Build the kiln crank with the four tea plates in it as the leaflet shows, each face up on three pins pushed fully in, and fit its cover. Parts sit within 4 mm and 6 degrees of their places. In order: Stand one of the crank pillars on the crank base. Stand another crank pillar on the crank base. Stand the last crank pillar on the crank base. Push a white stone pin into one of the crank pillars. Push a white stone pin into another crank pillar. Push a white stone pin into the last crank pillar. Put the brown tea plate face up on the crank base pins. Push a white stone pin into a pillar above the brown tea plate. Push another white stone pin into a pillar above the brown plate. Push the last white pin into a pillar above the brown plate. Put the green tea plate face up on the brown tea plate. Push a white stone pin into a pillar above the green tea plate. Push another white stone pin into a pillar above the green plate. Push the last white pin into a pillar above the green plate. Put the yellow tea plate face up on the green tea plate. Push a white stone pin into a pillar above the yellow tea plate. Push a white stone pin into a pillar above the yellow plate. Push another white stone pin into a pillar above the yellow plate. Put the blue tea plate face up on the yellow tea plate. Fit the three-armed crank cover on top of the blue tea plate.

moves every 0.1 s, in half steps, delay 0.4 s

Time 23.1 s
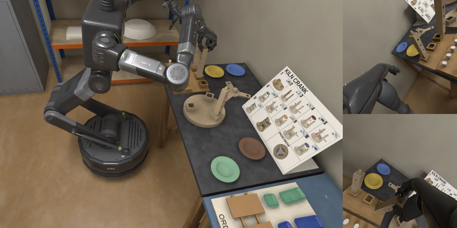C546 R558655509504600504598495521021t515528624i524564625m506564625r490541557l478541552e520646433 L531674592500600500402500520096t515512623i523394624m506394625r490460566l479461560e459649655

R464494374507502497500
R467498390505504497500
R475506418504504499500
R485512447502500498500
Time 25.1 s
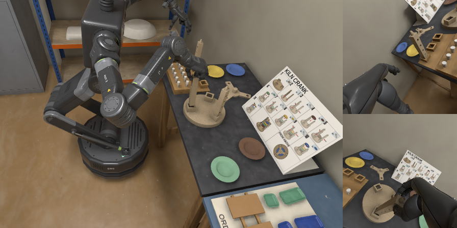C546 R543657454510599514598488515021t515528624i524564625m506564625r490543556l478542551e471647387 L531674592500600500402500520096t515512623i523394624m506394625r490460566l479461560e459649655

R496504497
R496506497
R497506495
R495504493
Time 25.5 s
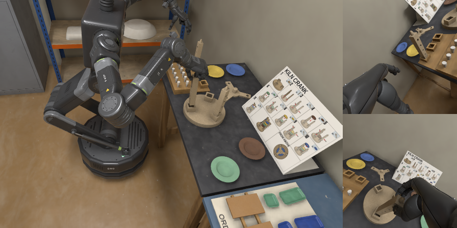C546 R543657454511598517598486516021t515528624i524564625m506564625r490543556l478542551e469647387 L531674592500600500402500520096t515512623i523394624m506394625r490460566l479461560e459649655

R495504495
R500504502497500504500
R505506509493500505500
R514506518489500507500
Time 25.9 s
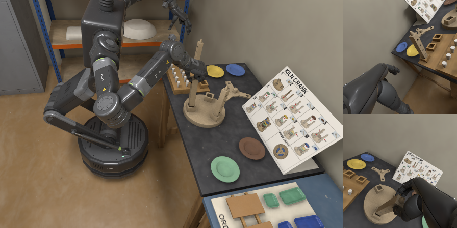C546 R543659453512598518598485516021t515528624i524564625m506564625r490543556l478542551e465646385 L531674592500600500402500520096t515512623i523394624m506394625r490460566l479461560e459649655

R517508525486500510500
R516510527486500510500
R515512522487500508500
R510514516491500505500
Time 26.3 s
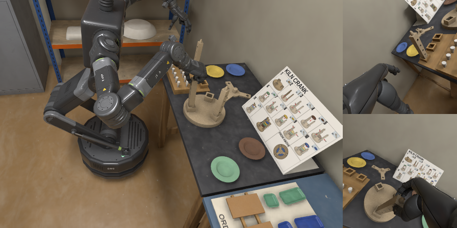C546 R543660453510598516598488516021t515528624i524564625m506564625r490543556l478542551e467647386 L531674592500600500402500520096t515512623i523394624m506394625r490460566l479461560e459649655

R505516509495500503500
R499512504
R498506502
hold
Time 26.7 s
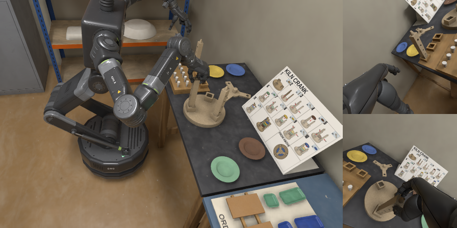C546 R546663458503600506598496517021t515528624i524564625m506564625r490543556l478542551e481652392 L531674592500600500402500520096t515512623i523394624m506394625r490460566l479461560e459649655

hold
R498500500t502513497i499494499m500493497 L494504485500506500500t500497501i500506501m500503500
R498502500t501504499i500498499m500498499 L491510466500514500500t500492501i500511501m500508500
Rt500499500i500501500m500501500 L483520435500528500500t500488501i501514501m500512500
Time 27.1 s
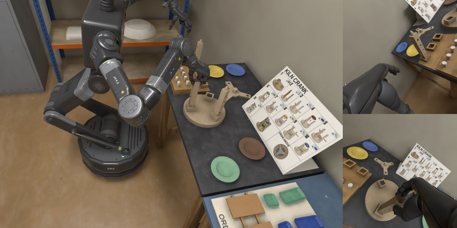C546 R547666459501600504598498517021t515528624i524564625m506564625r490543556l478542551e483653393 L531674592500600500402500520096t515512623i523394624m506394625r490460566l479461560e459649655

R500500500t499499500i500501500 L475530408500542500500t500488500i501512500m500512500
R500492500t500498500i500502500m500502500 L470538383500552500500t500489500i500511500m500512500
R500480500t500498500i500502500m500502500 L468542370500556500500t500488500i500511500m500512500
R500460502t500495500i500505500m500507500r500499501l500499501 L467540378500554500500t500486500i500512500m500512500
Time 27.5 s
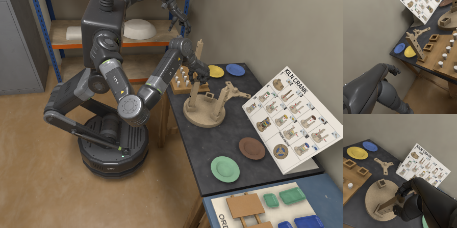C546 R547667459501600504598498517022t516528624i524565625m506564625r490543556l478542551e483653393 L530675588500600500403500525095t515509624i523401625m506397625r490460566l479461560e460650654

R499442506t500495500i500506500m500507500r500498504l500498504 L471534395500546500500t500488500i500512500m500512500
R501436524i500505500l500499503 L478524428498532500500t500490500i500512500m500512500
R505440549498498500500r500499507l501498503 L488514458498520500500t500491500i500511500m500512500
R509454580l501499504e580474562 L494506483t500491500i500506500m500510500
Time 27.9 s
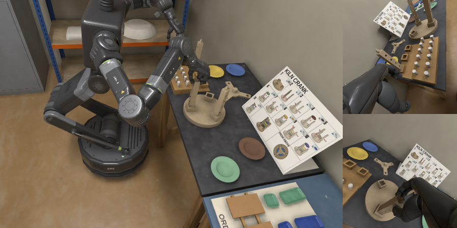C546 R547665459501600504598498517027t515525624i524567625m506567625r490543556l478542551e484653394 L524683564500600500418500558063t515493624i524417626m506413625r490460566l479461560e474659647

R511468605498498500500r500500504e577458568 Lt500492500i500503500m500505500
R513478619498498500500r500500502l500501503e571446571 L498498502t500497500m500503500
R512486627498498500500l500500502e569450583 Li500502500
R512496625498498500500r500500501e560452587 Lt500496499i499503499m500504499r500500499l500500499
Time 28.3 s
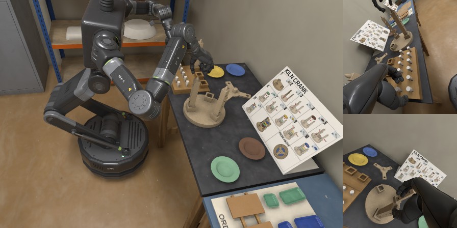C546 R548653464501600504598498518038t515521624i524573625m506574625r490541561l478540555e494649400 L520689547500600500436500577034t515480624i524432626m506429625r490460566l479461560e485665638

R514500625e555462597 Lt500498500i500500499m500501500l501500500
R514504627500496500500e550478602 Li500499500
R514508625 Ll500500501
R514512625500498498500 L498498500500502500500m500499500
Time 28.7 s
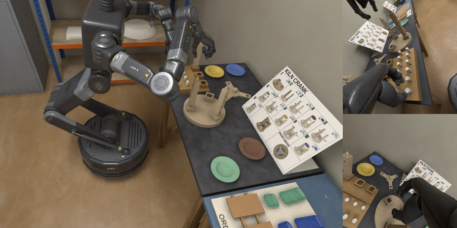C546 R551648489500600502598499519038t515520624i524573625m506574625r490540565l478539559e511639417 L519690546500600500437500578023t515473624i524435626m506435625r490460566l479461560e486666638

R513518623498498498500
R513524619500496500500e514482601
R513528607e504474585
R510534584500498498500
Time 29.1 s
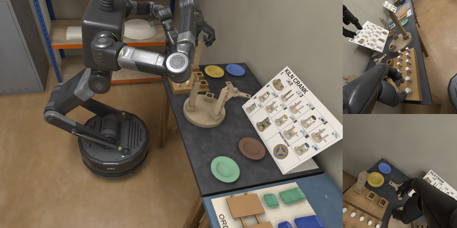C546 R555649517500600501598500521038t515520624i524573625m506574625r490540566l478539560e522633439 L520690547500600500437500578021t515471624i524435625m506436625r490460566l479461559e486666638

R506540559
R504544531
R501544510
R500540498
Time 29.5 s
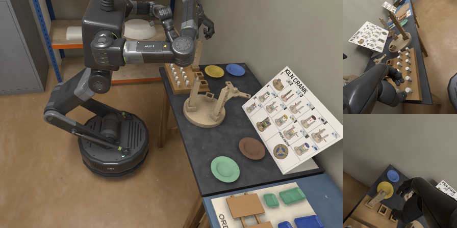C546 R558654543499600500597501523038t515520624i524573625m506574625r490540566l478539560e526629462 L520690547500600500438500578021t515471624i524435625m506435625r490460566l478461560e486666638

R498534498
R498522498
R498514498
hold
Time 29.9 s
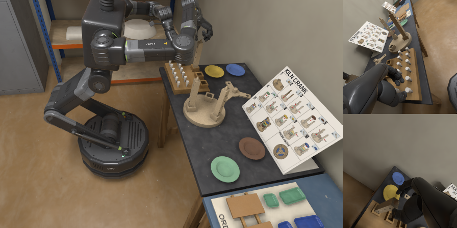C546 R560664552500600499597500524038t515520624i524573625m506574625r490540566l478539560e526633469 L519690547500600500438500578021t515471624i524435625m506435625r490460566l478461560e486666638

hold
hold
hold
hold
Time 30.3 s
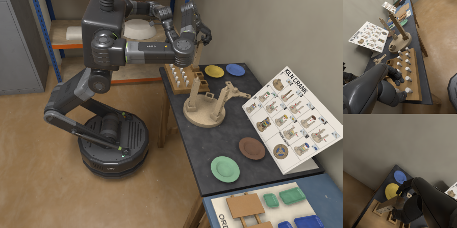C546 R560670552500600500597500524038t515520624i524573625m506574625r490540566l478539560e526637468 L519690547500600500438500578021t515471624i524435625m506435625r490460566l478461560e486666638

R497496495
hold
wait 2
R498500498t500505500i500495500m500495500
R499502496
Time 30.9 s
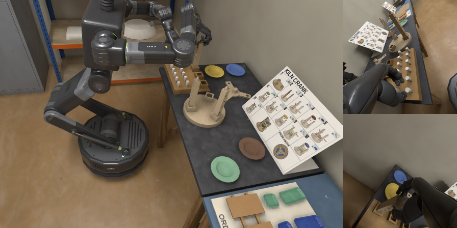C546 R560670552500600500597500524038t515520624i524573625m506574625r490540566l478539560e526637468 L519690547500600500438500578021t515471624i524435625m506435625r490460566l478461560e486666638

R499502496i500495500m500495500
Rt500504500i500495500m500495500
Rt500504500i500495500m500495500
Rt500504500i500495500m500495500
Rt499500500i500499500m500499500
Rt500507498i499497499m500497498r500500499l500500499
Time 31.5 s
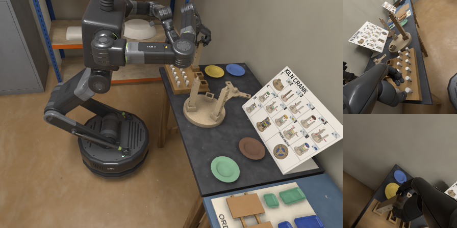C546 R560670551500600500597500524029t515525624i524568625m506569625r490540566l478539560e526637467 L519690547500600500438500578021t515471624i524435625m506435625r490460566l478461560e486666638

Rt501514496i499495498m500495497r500500497l501500497
Rt502518495i499492498m500492497
Rr500500497l501501497
R498496498i499491497r500500497l501501497
R498490498
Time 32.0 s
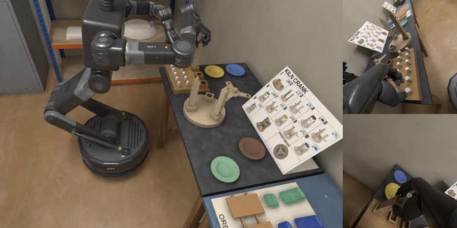C546 R560670551500600500597500524023t515527624i524565625m506565625r490540565l478539559e526637468 L519690547500600500438500578021t515471624i524435625m506435625r490460566l478461560e486666638

R498480498r500500497l500500498
R498460498
R499446494500498500500i499492498r500501497l500500498
R501434476498490500500
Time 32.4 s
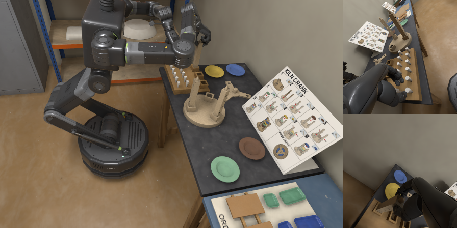C546 R560670551500600500597500524021t515528624i524564625m506564625r490540561l479540555e526637468 L519690547500600500438500578021t515471624i524435625m506435625r490460566l478461560e486666638

R507432452496480499500e496466455
R512438419496468501500m499492497r499501498l500501499e495474424
R515450393492456501500
R518462377490448501500
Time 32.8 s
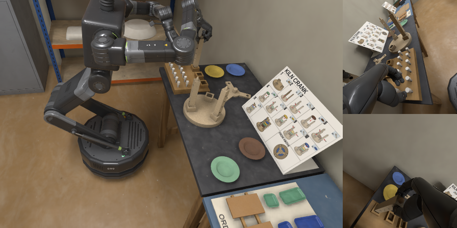C546 R560662551500600499597500525021t515528624i524564625m506564625r490541558l479540553e526634468 L519690547500600500438500578021t515471624i524435625m506435625r490460566l478461560e486666638

R519474367490444501500r500501499l500501499
R519486365490442501500
R520494363490442501500
R518508375490448503500
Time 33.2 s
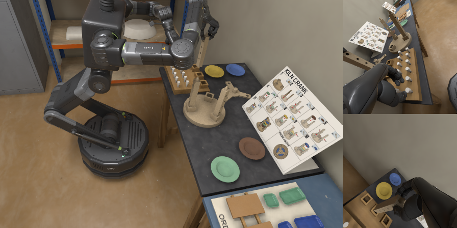C546 R563650532501600494586502551021t515528624i524564625m506564625r490542556l478541552e525629453 L520690547500600500438500578021t515471624i524435625m506435625r490460566l478461560e486666638

R516518387490452501500e472518441
R512526417492462501500
R508528445494476499500
R502524474496488499500
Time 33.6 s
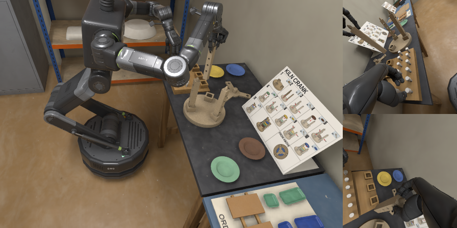C546 R568648502504599488558507581021t515528624i524564625m506564625r490543556l478542551e519634431 L519690547500600500438500578021t515471624i524435625m506435625r490460566l478461560e486666638

R499514492
hold
hold
hold
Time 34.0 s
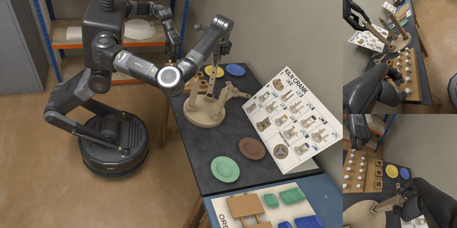C546 R570655486507599484537512592021t515528624i524564625m506564625r490543556l478542551e514639421 L520690546500600500438500578021t515471624i524435625m506435625r490460566l478461560e486666638

hold
hold
R497498504
hold
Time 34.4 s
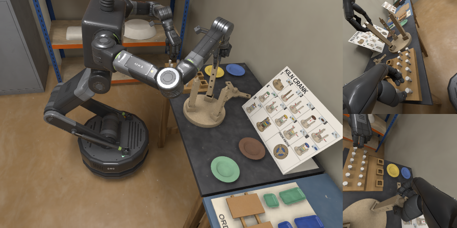C546 R570656485507598484536512592021t515528624i524564625m506564625r490543556l478542551e513640420 L519690547500600500438500578021t515471624i524435625m506435625r490460566l478461560e486666638

hold
hold
R498498502497498495500
R498502502495498493500
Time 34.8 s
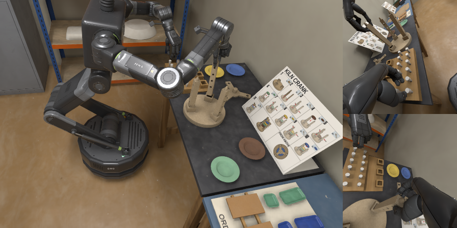C546 R570656486507598484536512592021t515528624i524564625m506564625r490543556l478542551e513640420 L519690547500600500438500578021t515471624i524435625m506435625r490460566l478461560e486666638

R497504504
R497506504498500498500
R497504506
R495504505
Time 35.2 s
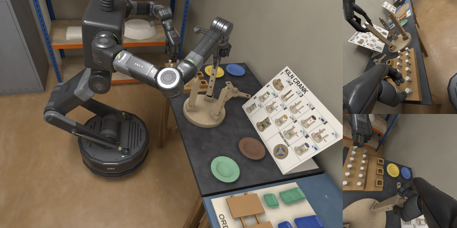C546 R571657486509598483536513593021t515528624i524564625m506564625r490543556l478542551e514640420 L520690546500600500438500578021t515471624i524435625m506435625r490460566l478461560e486666638

R493504507
R495504507
R498502500504500503500
R501504490508500503500
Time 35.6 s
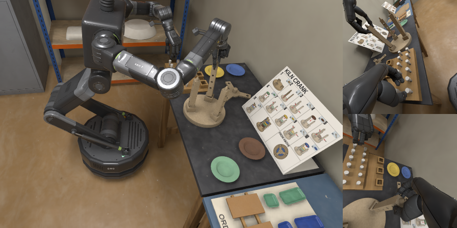C546 R571659487511598481536514592021t515528624i524564625m506564625r490543556l478542551e514641420 L520690547500600500438500578021t515471624i524435625m506435625r490460566l478461560e486666638

R507506479512500504500
R510508473515500506500
R510508471515500506500
R508512475513500506500
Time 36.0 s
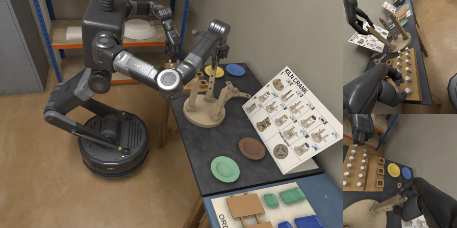C546 R570660487510598483535512593021t515528624i524564625m506564625r490543556l478542551e513642420 L519690547500600500438500578021t515471624i524435625m506435625r490460566l478461560e486666638

R507514483509500505500
R503514492
R500510498502500500500
R498506500
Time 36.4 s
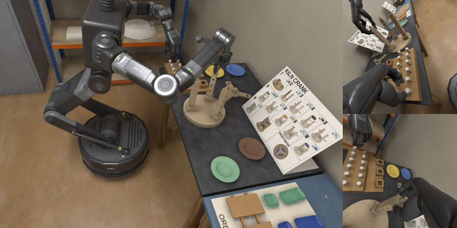C546 R572663482505600494535504594021t515528624i524564625m506564625r490543556l478542551e511645417 L520690546500600500438500578021t515471624i524435625m506435625r490460566l478461560e486666638

hold
hold
hold
L500506500
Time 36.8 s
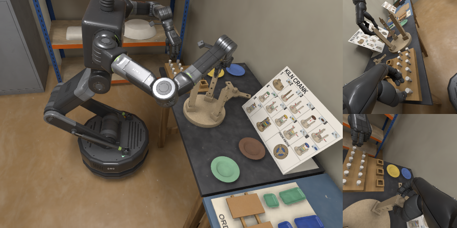C546 R573666480503600498535501594021t515528624i524564625m506564625r490543556l478542551e510648415 L520690547500600500438500578021t515471624i524435625m506435625r490460566l478461560e486666638

L500514500
L500522502
L500528502
L498530500
L498526500
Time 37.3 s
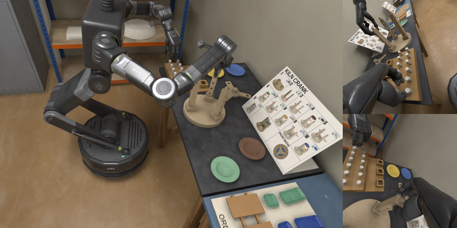C546 R573666480504600498535501594021t515528624i524564625m506564625r490543556l478542551e510648415 L520690546500600500438500578021t515471624i524435625m506435625r490460566l478461560e486666638

L498518502
L498510502
L498504500
hold
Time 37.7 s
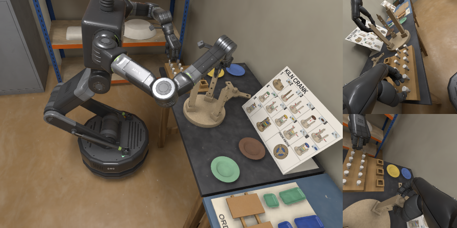C546 R573666480503600498535501594021t515528624i524564625m506564625r490543556l478542551e510648415 L520696547500600500438500578021t515471624i524435625m506435625r490460566l478461560e484669638

hold
hold
hold
hold
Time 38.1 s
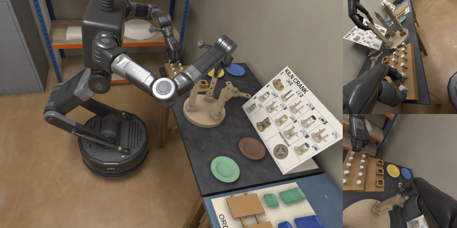C546 R573666480503600498535501594021t515528624i524564625m506564625r490543556l478542551e510648415 L520700547500600500438500578021t515471624i524435625m506435625r490460566l478461560e482670639

L500498502
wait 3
R498502500t501508498i499495499m500496499 L498498502500498500500t500495500i500505500m500505500
Rt501500500i500499500m500499500 L495500503
Rt500499500i500501500m500501500 Lt500495500i500506500m500505500
Rt500499500i500502500m500502500 Lt500495500i500506500m500505500
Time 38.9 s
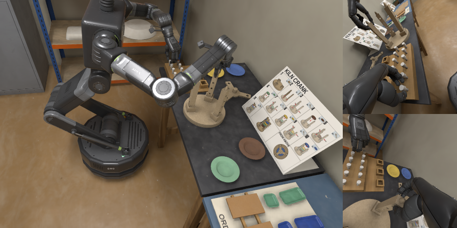C546 R573666480503600498535501594021t515528624i524564625m506564625r490543556l478542551e510648415 L520700547500600500438500578021t515471624i524435625m506435625r490460566l478461560e482670639

R498492500t500499500i500503500m500503500 Lt500497500i500506500m500505500
R496478499t500498500i500503500m500503500 Lt500497499i500502499m500501499
R496454501t500494500i500507500m500507500r500500503l500499503 Lt500492497i499502498m500502498r500500499l501500498
R491440505t500495500r500499503e507466507 L498498502t501489496i499503498m500502498r500500497
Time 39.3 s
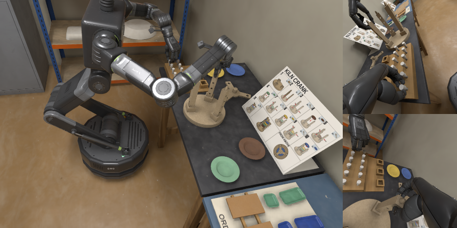C546 R573667480503600497535501594024t515526624i524565625m506565625r490543556l478542551e510648415 L520700547500600500437500578011t515467625i524441626m506440625r490460566l478461560e482670639

R472438512500502500500r500498507l501498506 L498490502t501491497l501500497
R449450521500504502500r500499504l500499504 L500482500i499506499m500505499r500500497l501500497
R425480532502506502500r500500504l500500503 L502466498498500500500m500505498r500500497
R410516538502506502500r500500502l500500502 L510450499495498503500r500500497l500500498
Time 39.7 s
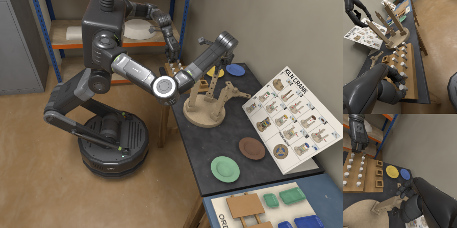C546 R573660480503600498535501594034t515522624i524571626m506571626r490542557l478541552e510646416 L520700547500600500437500578009t515465624i524442625m506441625r490460565l479461559e482670639

R404552539502506502500r500500502 L530434500490492513500r500500497l500500498
R408576537502506502500r500500502 L553426497483486522500
R416596534502506502500l501500501e466538467 L580424493475480533500m500503499r500499497l500499498
R425602532504504503500 L597430488468474542500
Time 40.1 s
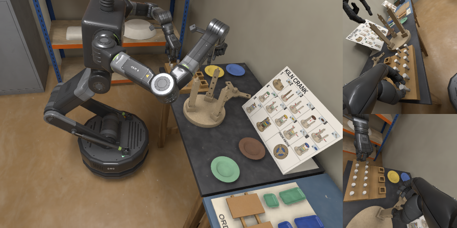C546 R560654486502600498538501592038t515520624i524573626m506573626r490541563l478540557e509642414 L520695547500600499437501577008t515465624i524442626m506442625r490460561l479461556e483669639

R438598525504502503500r500499501 L607442475461468547500
R449586521502502502500l500500501 L610458463456464552500r499499499l500499499
R466560513 L610482453454462556500
R479536507500502500500 L605502444454462556500
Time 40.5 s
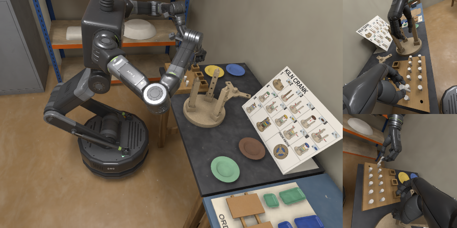C546 R541672494501600499543501590038t515520624i524573625m506573626r490541565l479539559e502649407 L534679546481597483428498569008t515465624i524442626m506442625r491460558l479460553e490664635

R489516505 L594526433454462556500r500499499l500499499
L585544425454462554500e523544423
R498498500 L572564421458464551500
R498498500 L556576419463466547500
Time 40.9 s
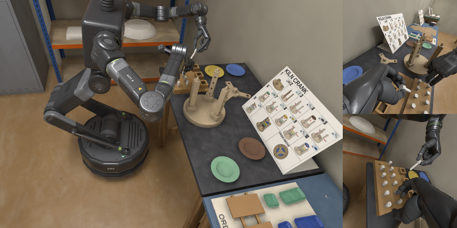C546 R532688498500600500544500590038t515520624i524573626m506573626r490540566l479539560e498657404 L557671535455571446415485551008t515465624i524442626m506442625r490459557l478459552e501666622

L540584421468472540500
L529582427473476533500
L517570440480482523500
L505554454488488514500
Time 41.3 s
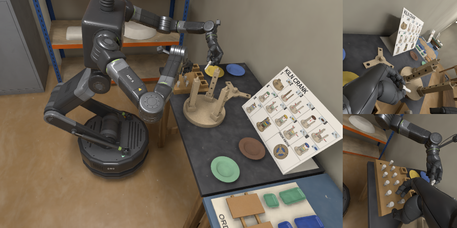C546 R531690498500600500544500590038t515520624i524573625m506573626r490540566l479539560e497658404 L575680517453528416414464537008t515465624i524442626m506442625r490458556l478458551e507674604

L498534473
L495516489
L494504497
Lt502492498i498505498r500499500
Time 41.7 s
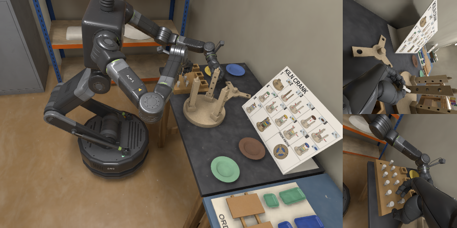C546 R531690498500600500544500590038t515520624i524573626m506573626r490540566l479539560e497658404 L581695502462501407419451532008t515465624i524442626m506442625r490458556l478458551e506685588

hold
hold
hold
hold
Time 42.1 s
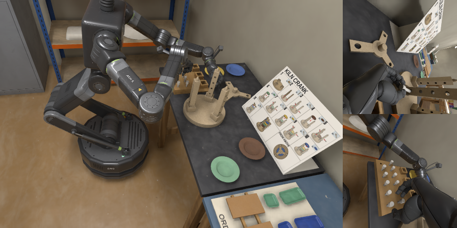C546 R531690498500600500544500590038t515520624i524573625m506573626r490540566l479539560e497658404 L580698499464500407419450531008t515465624i524442626m506442625r490458556l478458551e505687584

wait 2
L497498504498498500500
L495498503498494502500
L496498499498494502500
L494498497498496500500
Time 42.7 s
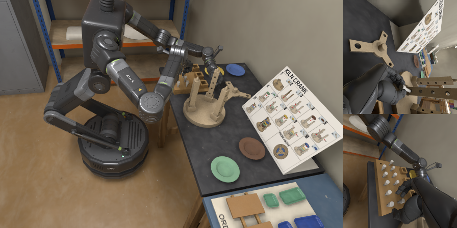C546 R531690498500600500544500590038t515520624i524573625m506573626r490540566l479539560e497658404 L580698499464500407419450531008t516465624i523442626m506442625r490457556l478458551e505687585

L495498493
L493498489500498500500
L492498485
L489498480
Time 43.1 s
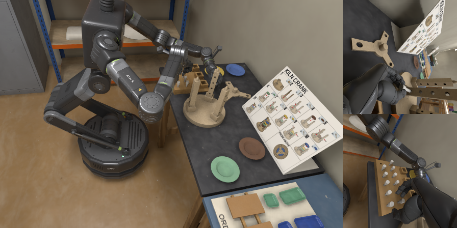C546 R531690498500600500544500590038t515520624i524573625m506573626r490540566l479539560e497658404 L580698499467499406418450529008t516465624i523442626m506442625r490457556l478458551e504689586

L487496476
L486498472e503498492
L488498472
L489496476
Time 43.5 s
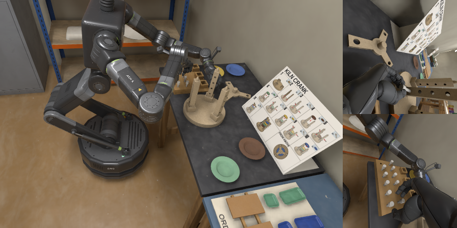C546 R531690498500600500544500590038t515520624i524573626m506573626r490540566l479539560e497658404 L579699496468499405418450528008t516465624i523442626m506442625r490457556l478458551e503690585

L490496482
L493498489
L497498495
hold
